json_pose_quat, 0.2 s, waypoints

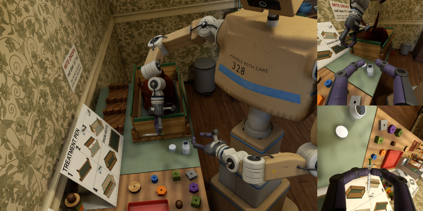R 399 -258 157, 41 40 -82, 31 79 53, 1, tips 0 -10 130, 0 7 131. L 304 -94 192, -14 -96 -26, -99 15 0, 24, tips 0 20 146, 0 -20 146. Base. Camera 850 468 984, -44 -66 -61, -78 62 -12
{"right": {"position": [0.399, -0.258, 0.157], "rotation": [0.161, 0.209, 0.932, 0.249], "gripper": 0.001, "thumb": [0.000, -0.010, 0.130], "index": [0.000, 0.007, 0.131]}, "left": {"position": [0.304, -0.094, 0.192], "rotation": [0.460, 0.518, -0.601, 0.398], "gripper": 0.024, "thumb": [0.000, 0.020, 0.146], "index": [0.000, -0.020, 0.146]}, "base": [0.000, 0.000, 0.000]}

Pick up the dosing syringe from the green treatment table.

{"right": {"position": [0.370, -0.235, 0.182], "rotation": [0.164, 0.371, 0.850, 0.336], "gripper": 0.000, "thumb": [0.000, -0.003, 0.125], "index": [0.000, -0.004, 0.123]}, "left": {"rotation": [0.460, 0.519, -0.601, 0.398], "thumb": [0.000, 0.021, 0.146], "index": [0.000, -0.020, 0.147]}}
